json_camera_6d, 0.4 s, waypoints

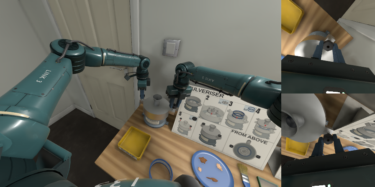R 186 65 552, -1 79 61, 99 -8 12, 28. L 10 9 627, 1 80 61, 5 -61 79, 28. Base. Camera 564, 0 -80 -60
{"right": {"position": [0.186, 0.065, 0.552], "rotation": [-0.150, -0.602, 0.784, 0.989, -0.084, 0.124], "gripper": 0.028}, "left": {"position": [0.010, 0.009, 0.627], "rotation": [-0.999, -0.024, 0.044, 0.050, -0.605, 0.795], "gripper": 0.028}, "base": [0.000, 0.000, 0.000]}

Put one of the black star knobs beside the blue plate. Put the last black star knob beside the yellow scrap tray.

{"right": {"position": [0.191, 0.146, 0.438], "rotation": [-0.313, -0.575, 0.756, 0.950, -0.184, 0.253], "gripper": 0.000}, "left": {"position": [0.043, 0.086, 0.522], "rotation": [-0.875, -0.290, 0.389, 0.485, -0.528, 0.697], "gripper": 0.000}, "base": [0.000, 0.000, 0.000]}
